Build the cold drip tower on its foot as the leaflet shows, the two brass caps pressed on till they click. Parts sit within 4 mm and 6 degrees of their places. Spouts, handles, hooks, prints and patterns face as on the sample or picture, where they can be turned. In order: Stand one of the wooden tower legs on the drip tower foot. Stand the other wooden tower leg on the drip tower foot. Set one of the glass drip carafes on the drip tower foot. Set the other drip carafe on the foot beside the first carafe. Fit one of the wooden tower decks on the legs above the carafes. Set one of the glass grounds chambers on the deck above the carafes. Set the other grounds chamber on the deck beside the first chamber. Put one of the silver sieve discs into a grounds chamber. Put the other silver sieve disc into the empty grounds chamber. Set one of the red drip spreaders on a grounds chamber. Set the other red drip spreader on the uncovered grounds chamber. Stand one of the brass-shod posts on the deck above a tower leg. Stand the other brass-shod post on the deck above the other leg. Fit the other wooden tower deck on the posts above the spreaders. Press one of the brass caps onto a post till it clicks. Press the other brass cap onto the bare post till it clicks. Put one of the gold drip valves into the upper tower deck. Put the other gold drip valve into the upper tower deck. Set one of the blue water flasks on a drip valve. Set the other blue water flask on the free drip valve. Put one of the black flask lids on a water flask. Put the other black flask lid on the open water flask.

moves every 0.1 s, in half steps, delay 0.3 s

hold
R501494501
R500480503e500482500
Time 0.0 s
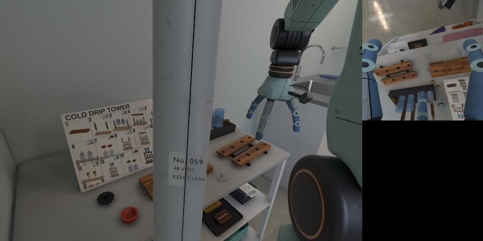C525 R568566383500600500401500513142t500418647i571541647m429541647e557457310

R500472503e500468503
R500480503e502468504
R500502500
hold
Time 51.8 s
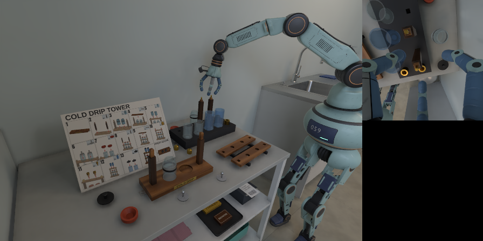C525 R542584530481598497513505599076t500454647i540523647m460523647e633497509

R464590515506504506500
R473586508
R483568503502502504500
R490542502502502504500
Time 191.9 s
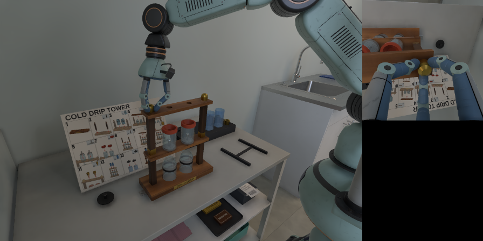C525 R478559396489598484401488492018t500487645i516509646m485512645e568480388

hold
R499516499
R501504499500500500500t500520488i471483480m526482481
R501498499t500507496i489494495m510493495
R501496499t500499499i500501500m500501500
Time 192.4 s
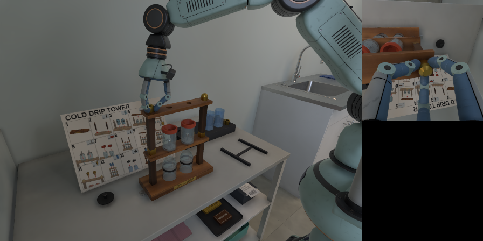C525 R478559396489598484401487492018t500488644i517510646m485513645e568480388

Rt500498500i502502500m498502500
Rt500496500i504503500m497503500
Rt500490501i506503499m493502500
Rt500489502i506503500m491502501
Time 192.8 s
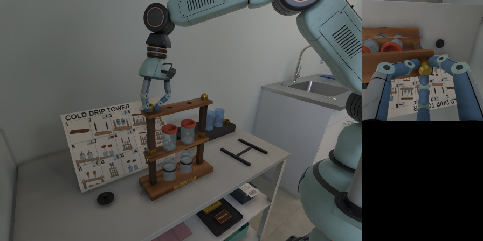C525 R479558396489598484401487492021t500485645i518510646m484513646e569479388

Ri503501500m494500501
R500494500m498499501
R500480500t500497501m501498500
R500468497t500499500
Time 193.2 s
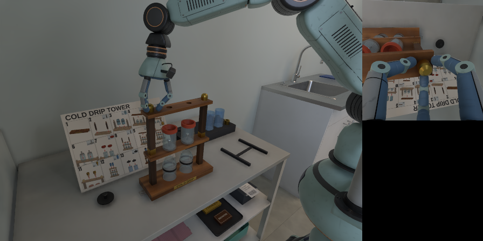C525 R479558396489598484401487492035t500477645i523513646m478515646e569479388

R500466497501500499500
R500470497503500497500t500505500i496498500m504497500
R498476493506500497500
R498484490507500496500m504498500
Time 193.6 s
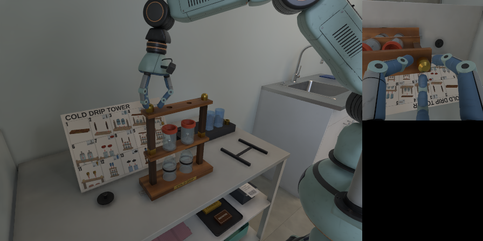C525 R479554396489598484401487492039t500473647i524514646m476514646e569478388

R498486490507500496500t500505500i496498500m504498500
R498488493507500496500t500505500i496498500m504498500
R498488496506500494500t500505500m504498500
R497490500507500496500t500505500i496498500m504497500
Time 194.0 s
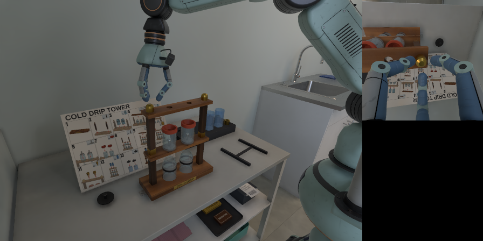C525 R479549394491599488401490492031t500477647i521512646m480512646e569478386

R496494504507500496500t500505500i496498500m504497500
R496498507507500496500t500505500i496498500m504497500
R496502507506500497500t500505500i496498500m504498500
R496506507507500496500t500505500i496498500m505498500
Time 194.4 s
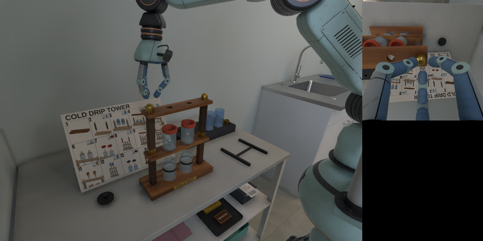C525 R478546394494600493401494491021t500483647i517510646m484509647e567480384

R496510504506500494500t500505500i496498500m505498500
R497516503504500496500t500505500i496497500m505497500
R499520501t500505500i496497500m505497500
R500516500t500504500i496497500m505497500
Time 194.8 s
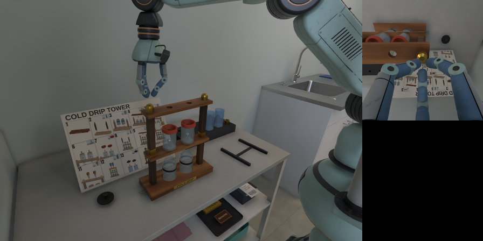C525 R477546395498600497400497491010t500489647i513508646m488507647e565482384

Ri496497500
Ri495497500m504497499
R500500500t500505497i495497497m506496496
Ri495497497m507495496
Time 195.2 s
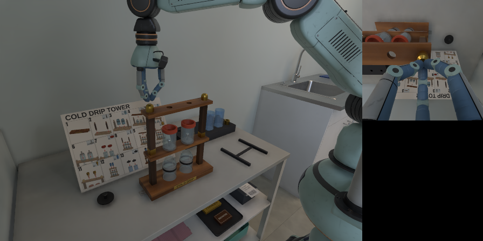C525 R477550396500600499400500491001t500494647i509505647m493505648e563484384

hold
Rt500506497i495497497m507495496
R500506500
R500514500
R500516500t500505497m507496496
R500514500
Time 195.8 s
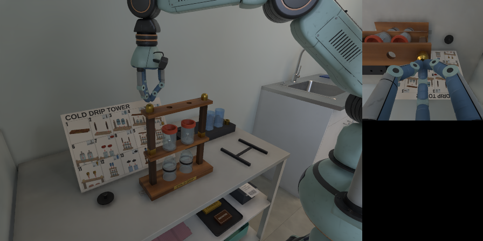C525 R477550396499600499400499491000t500494647i507504647m494504648e563484384

R500514500t500506497
R500518500t500508496i492496495m509494494
R499524499501500499500m509494495
R499528499t500509497m510494495
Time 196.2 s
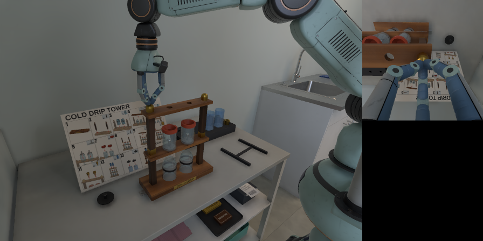C525 R477553396499600499400499491000t500494647i507504647m494504648e563484384

R499534499
R499538499
hold
hold
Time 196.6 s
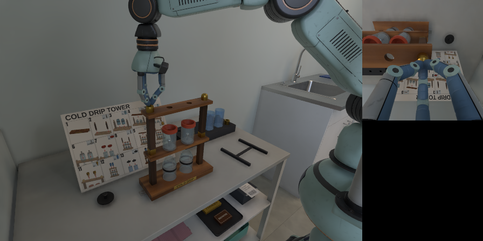C525 R477553396499600500400499491000t500494647i507505647m494505647e563484384

hold
R497530500
R497520500
R497508500
R497498500
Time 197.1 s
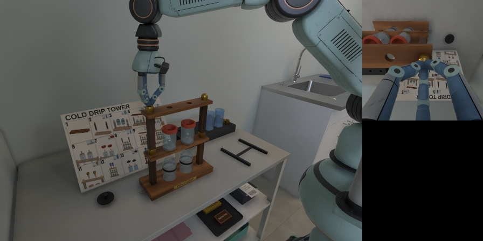C525 R477553396498600501400498491000t500495647i508506647m494506648e563483383

R499490499
R500482500t500506496m509493494
R500484500t500507496i492494496m510492494
Rt500508496i490493495m511492493
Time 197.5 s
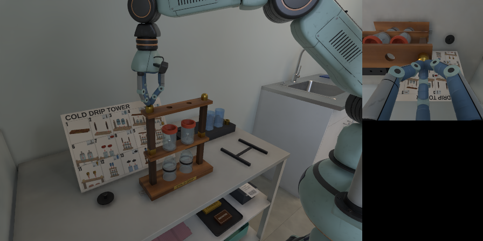C525 R477553396500600500400500491000t500495648i507505647m494505648e563484384

Rt500510495i488493494m513491492
Rt500510494i488492492m514491491
Ri489493493m513491492
Rt500508495i491494494m511492493
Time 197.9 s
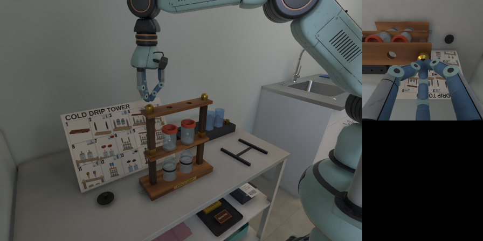C525 R477550396500600500400500491000t500495647i507504647m494505648e563484383

Rt500504497i496497497m506496496
R500494500i496498497
R500480500
R506468506
R517462519
R529466542t500504498m506496497
R544478564501500501500
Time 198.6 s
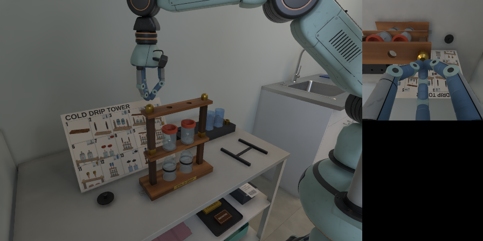C525 R477548396500600500400500491000t500494647i507504647m494505648e563484383

R554490582m506497497
R558504589503500500500
R557514594503500500500t500502498i497499498m504498497
R554522594t500491500i506504500m494503499
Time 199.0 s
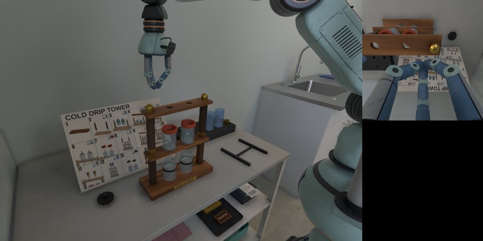C525 R483541404499600500400499491000t500494647i507504647m494505648e569479387

R553528595503502500500t500478500i516510500m482510499
R550532592504502501500t500475500i520512501m478513500
R549534591t500481500
R547536592501500501500i509505500m490505500
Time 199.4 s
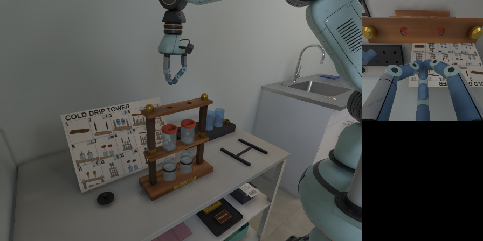C525 R495544424498600502400498491001t500492646i508505646m494505647e578473394

R544540592503500503500t500497500
R546542591
R544544592503500500500t500501500
R543546591503502500500m500499500
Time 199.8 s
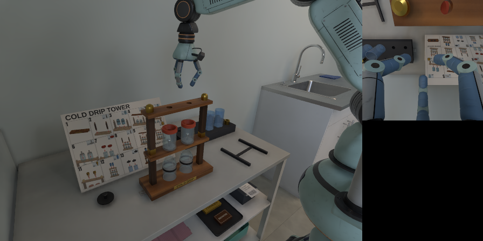C525 R506551445497600503400497492047t500467647i527516647m473517647e582473401

R543546591504502501500i500499500
R543546591
R541546590504500501500
R541550590
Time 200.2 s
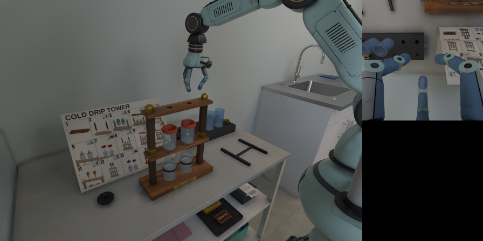C525 R517562468496600505400496493049t500468647i528517647m472516647e585478413

R541550590
R543550588504500501500
R543552588
R543552585503502503500
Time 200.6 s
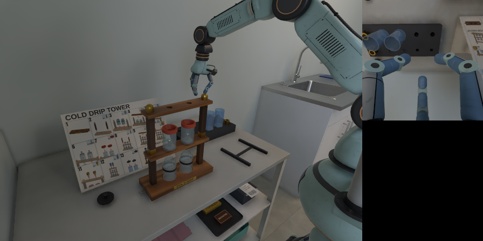C525 R525571485495600507400496493048t500468647i528516647m472516647e585483421

R543554585
R543556585504500501500
R547558584504500501500
R548558580
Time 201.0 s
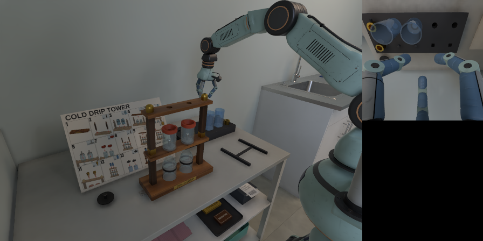C525 R534582504494600508400495493048t500468647i528516647m472516647e587494433

R551562577504502501500
R552564572
R558568564
R562574548503500503500
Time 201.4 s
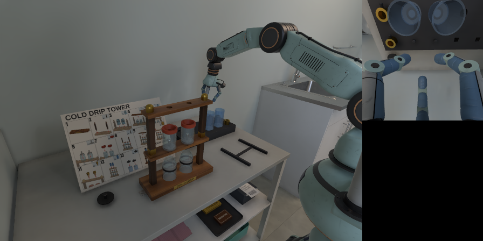C525 R544595523493599509400494493048t500468647i528516647m472516647e590509444

R559574531
R544568512
R525562499
R511548497
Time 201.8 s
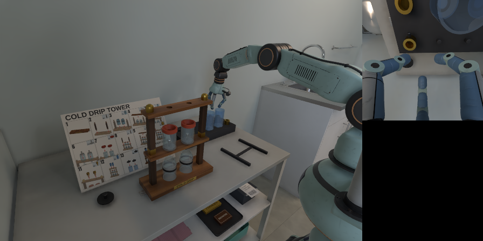C525 R556610536492599511400493494048t500468647i528516647m472516647e596526453

R501532499
hold
R500502500
hold
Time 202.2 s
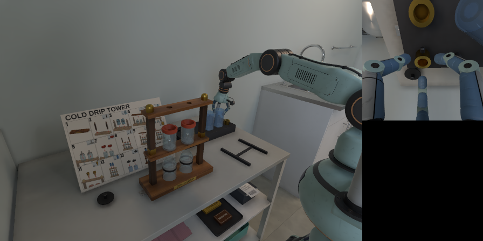C525 R563623538492599512400493494048t500468647i528516647m472516647e598530455

hold
R500504500500498500500t500505500i496498500m505498500
R500510500
R500512500500496500500t500505500i496498500m505498500
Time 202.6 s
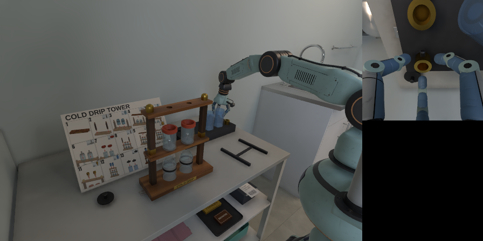C525 R563625538492599512400493494048t500468647i528516647m472516647e598531455

R499510499t500505500i496498500m505497500
R500506500500498500500t500505500i496498500m504497500
Rt500505500i496498500m504497500
Rt500505500i496498500m505497500
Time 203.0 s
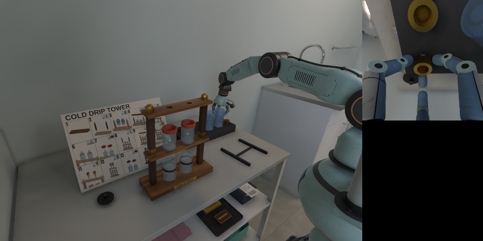C525 R563627538492599512401493491038t500473647i524514647m477514647e598533455

Rt500505500i496497500m505497500
Rt500501499i499499499m502499499
Rt500506497i492496496m508495496
R499498499t500511495i486492493m514492492
R500486500t500514494i483491492m517490491
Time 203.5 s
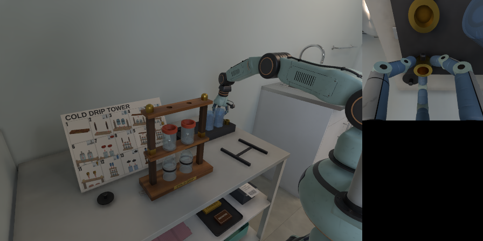C525 R563627538492599512401493491029t500478647i520512647m481511648e598533455

R501470501i484491492
R501454501
R499442499
R497430497
R494422492
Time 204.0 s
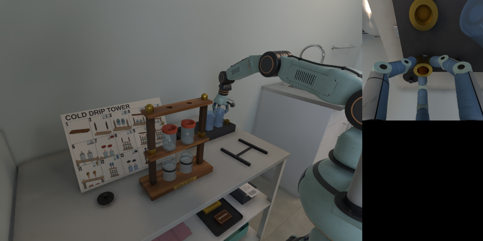C525 R563624538492599512401493491026t500480646i519511646m482510646e598531455

R487412479
R477408464
R468412450
R462422439499500499500
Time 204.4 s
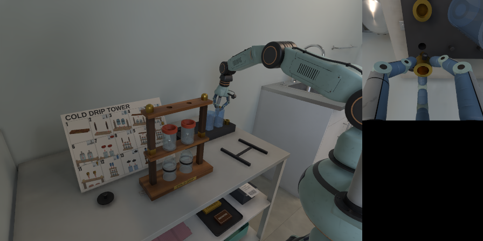C525 R562610537492599512401493491026t500480646i519511646m482510646e599521453

R456434430
R453440425
R452446420
R452450418
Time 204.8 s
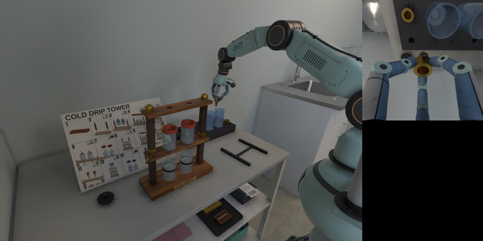C525 R556591527492599512401493491026t500480646i519511646m482510646e597503445

R453454416i485490492m516492492
R454456417
R454458415496500499500
R457456412
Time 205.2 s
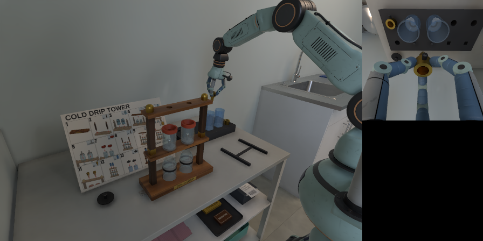C525 R546579510492599512401493491026t500480646i519511646m482510646e594488433

R459456413
R460454412
R464456413
R464454413
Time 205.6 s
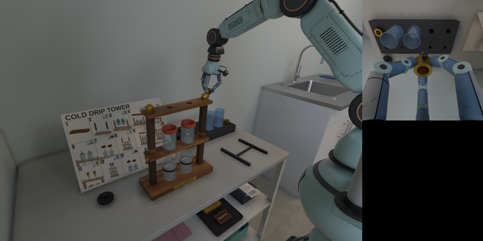C525 R536570491493599511401494491026t500480646i519511646m482510646e592478421

R466454412
R467454410
R467454413
R467452410499498499500
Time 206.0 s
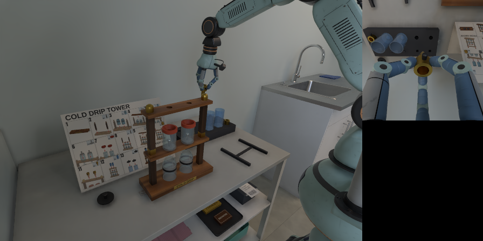C525 R528560472493599511401493491026t500480646i519511646m482510646e593470409

R468452412
R468454409497500500500
R468460409
R468468409
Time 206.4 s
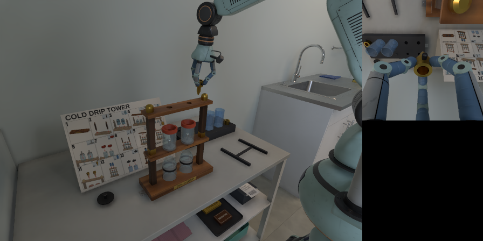C525 R521550452493599510401494491026t500480646i519511646m482510646e595465399

R470482413499500499500
R473500421
R479512444497500500500
R488514466
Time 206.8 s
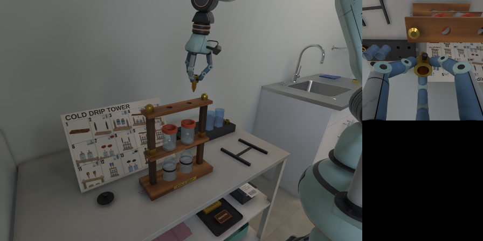C525 R513541429493599510401494491026t500480646i519511646m482510646e595461389

R495508485
hold
R500500500
hold
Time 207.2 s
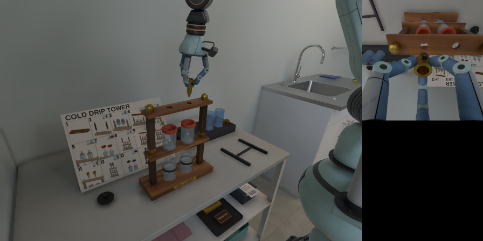C525 R509543419494599509401494491026t500480646i519511646m482510646e594461387

R500500500500498500500
R500506500499494499500
R500512500499488499500
R499516501497484497500
R501516501497484497500
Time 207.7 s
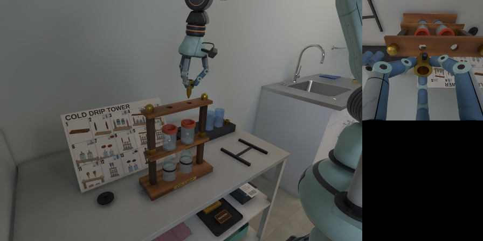C525 R509543418493599508401494490026t500480646i519511646m482510646e594461387

R501518501
R500518500
R500524500
R500530500
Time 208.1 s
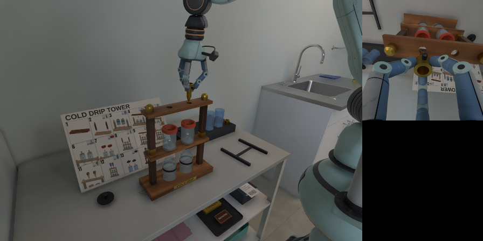C525 R509546418495600506402496480026t500480646i519511646m482510646e593462388

R500532500
R503532500i485490492m515492493
R501524501
R500518500
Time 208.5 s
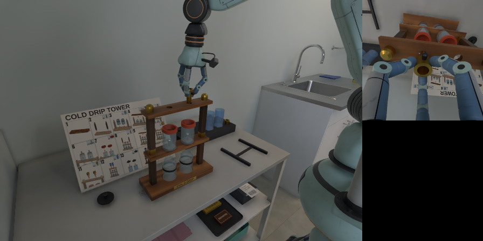C525 R509552418494600506402496479026t500480646i519511646m482510646e591463388

R500510500
hold
hold
R500500500t500506498i492495497m508496497
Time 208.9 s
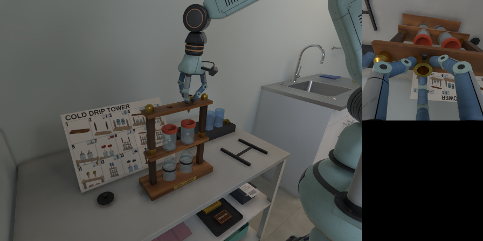C525 R509558418494600506402496479026t500479646i519511646m482510646e590464389

R500498500t500499500i499500500m501500500
R499498499t500498500i502501500m498501500
Rt500496500i503502500m497502500
Rt500493500i507504500m493504500
Rt500493500m493504500
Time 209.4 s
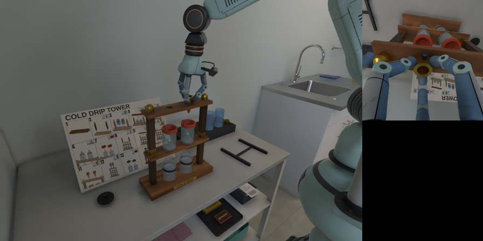C525 R509557418494600506402496479028t500478647i520511647m482511647e590464389

Ri504502500m495503500
Ri501501500
R500492500
R500480500
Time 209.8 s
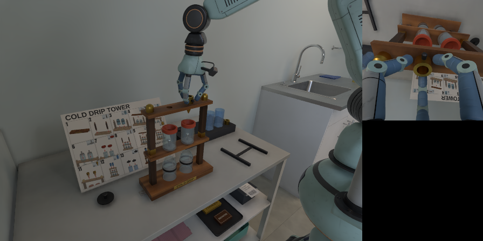C525 R509557418494600506402496479042t500471647i526515647m475514647e590464389

R503466503
R507456510
R520456525
R538466547499498499500
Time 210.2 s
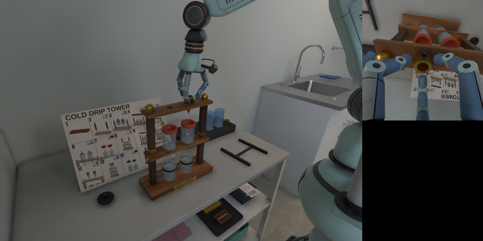C525 R509554418494600506402496479044t500470647i526515647m474515647e590464389

R554478568
R562496579497498500500
R568510585497496500500
R568520585
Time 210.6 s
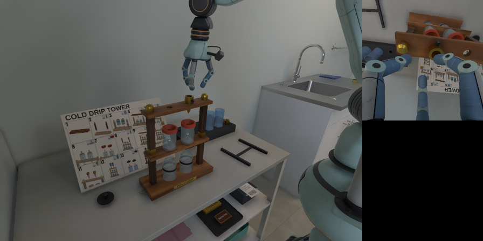C525 R515546426495600505402496478044t500470647i526515647m474515647e595461389

R567528583499498499500
R567534583499498499500
R567540581499498499500
R565544579500498500500
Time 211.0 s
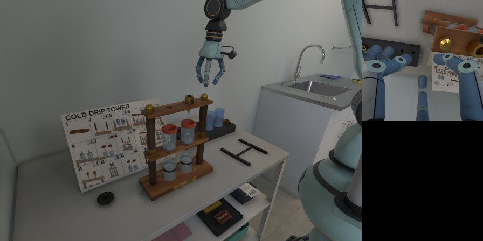C525 R530549444494600503403495476044t500470647i526515647m474515647e601460394

R562548579500498500500t500498500i501501500m498501500
R561550578499496499500
R561554578
R560556577499498499500
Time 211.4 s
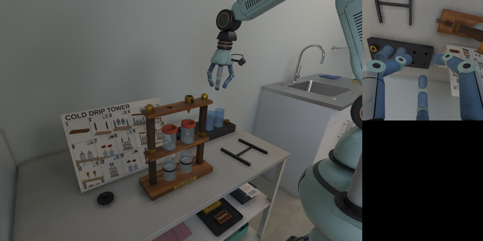C525 R544557462494600502403495475044t500470647i526515647m474515647e603462401

R558556575499498499500
R555558575500498500500
R554562577500498500500
R551564574499498499500
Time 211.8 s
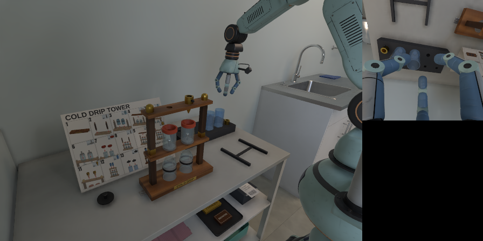C525 R557569479495600499404495473048t500468647i527516647m472516647e603467413

R547568573499496499500
R543570574
R537574574500498500500
R530578573499498501500
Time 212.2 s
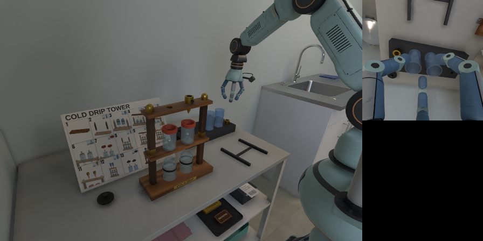C525 R569583495495600498404495471048t500468647i527516647m472516647e604477426

R520584569499498501500
R504588562500498500500
R491590553501498499500
R485588536
